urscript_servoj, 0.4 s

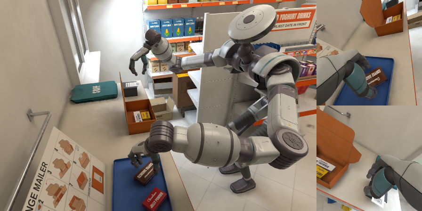R joints 97 45 -29 110 55 -103 40, 772 -268 1015, 0 8 -100, 100 0 0, 30, tips 22 33 153, 30 83 155, 6 83 155. L joints 106 56 -57 77 93 -75 -35, 854 420 855, -5 6 -100, -64 76 7, 74, tips 21 -11 153, 30 -105 154, 6 -106 154. Torso joints 277. Base. Camera 916 999 1509, -18 -84 -52, -97 23 -3
servoj([1.6916, 0.7904, -0.5078, 1.9283, 0.9676, -1.7912, 0.6924]) # right
rq_move(191) # right
set_thumb([0.022, 0.033, 0.153]) # right
set_index([0.030, 0.083, 0.155]) # right
set_middle([0.006, 0.083, 0.155]) # right
servoj([1.8432, 0.9797, -0.9907, 1.3370, 1.6300, -1.3118, -0.6088]) # left
rq_move(97) # left
set_thumb([0.021, -0.011, 0.153]) # left
set_index([0.030, -0.105, 0.154]) # left
set_middle([0.006, -0.106, 0.154]) # left
set_torso([0.277])
set_base([0.000, 0.000, 0.0000])

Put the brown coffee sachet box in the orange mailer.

rq_move(189) # right
set_index([0.030, 0.084, 0.155]) # right
set_middle([0.006, 0.084, 0.155]) # right
servoj([1.8049, 0.9786, -0.9882, 1.3377, 1.6219, -1.2779, -0.6221]) # left
rq_move(128) # left
set_thumb([0.021, -0.018, 0.153]) # left
set_index([0.030, -0.096, 0.154]) # left
set_middle([0.006, -0.098, 0.154]) # left
set_base([0.000, 0.000, 0.0004])
